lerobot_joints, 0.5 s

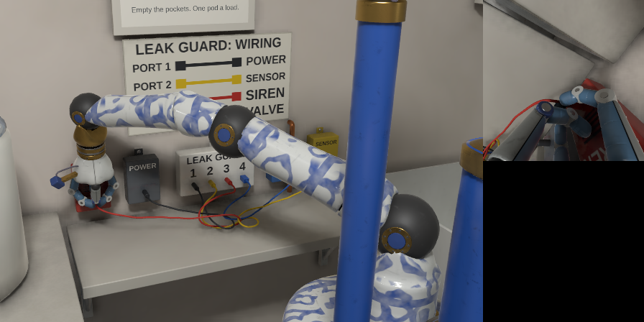R joints -46 63 9 34 -19 75 50, 546 484 66, 25 1 -97, 97 6 25, 13, tips 0 28 101, 7 -2 129, -8 -1 129. Torso joints 469. Camera -657 499 613, 90 -27 -35, -28 -96 1
{"j1.pos": -46.2, "j2.pos": 63.0, "j3.pos": 8.6, "j4.pos": 33.7, "j5.pos": -19.0, "j6.pos": 74.5, "j7.pos": 49.7, "grip.pos": 9, "thumb_x.pos": 0.0, "thumb_y.pos": 28.0, "thumb_z.pos": 100.6, "index_x.pos": 7.3, "index_y.pos": -1.5, "index_z.pos": 128.9, "middle_x.pos": -8.5, "middle_y.pos": -1.1, "middle_z.pos": 128.8, "t1.pos": 468.7}

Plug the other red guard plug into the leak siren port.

{"j1.pos": -46.4, "j2.pos": 64.4, "j3.pos": 8.6, "j4.pos": 30.1, "j5.pos": -18.9, "j6.pos": 76.6, "j7.pos": 49.0, "grip.pos": 35, "thumb_x.pos": 0.0, "thumb_y.pos": -32.1, "thumb_z.pos": 134.1, "index_x.pos": 28.2, "index_y.pos": 17.2, "index_z.pos": 132.4, "middle_x.pos": -32.3, "middle_y.pos": 22.3, "middle_z.pos": 132.3, "t1.pos": 468.7}
